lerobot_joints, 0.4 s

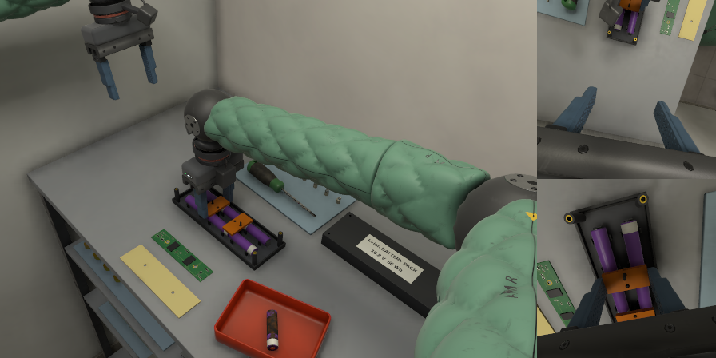R joints 70 26 -90 81 73 -79 3, 853 -62 35, 0 0 -100, 81 -59 0, 54. L joints 76 26 -76 70 87 -91 -83, 944 110 228, -12 -17 -98, -81 58 0, 74. Torso joints 843. Base. Camera 208 -237 698, 74 8 -67, 14 -99 4
{"right_j1.pos": 69.8, "right_j2.pos": 26.3, "right_j3.pos": -89.6, "right_j4.pos": 81.1, "right_j5.pos": 72.6, "right_j6.pos": -78.5, "right_j7.pos": 2.8, "right_grip.pos": 49, "left_j1.pos": 76.4, "left_j2.pos": 26.4, "left_j3.pos": -75.9, "left_j4.pos": 70.3, "left_j5.pos": 87.1, "left_j6.pos": -91.5, "left_j7.pos": -83.4, "left_grip.pos": 68, "t1.pos": 843.0, "forward.pos": 0.0, "left.pos": 0.0, "turn_left.pos": 0.0}

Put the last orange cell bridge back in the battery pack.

{"right_j1.pos": 69.7, "right_j2.pos": 26.2, "right_j3.pos": -89.6, "right_j4.pos": 80.9, "right_j5.pos": 72.6, "right_j6.pos": -78.5, "right_j7.pos": 2.7, "right_grip.pos": 63, "left_j1.pos": 76.4, "left_j2.pos": 26.4, "left_j3.pos": -75.9, "left_j4.pos": 70.2, "left_j5.pos": 87.0, "left_j6.pos": -91.4, "left_j7.pos": -83.4, "left_grip.pos": 68, "t1.pos": 842.8, "forward.pos": 0.0, "left.pos": 0.1, "turn_left.pos": 0.0}
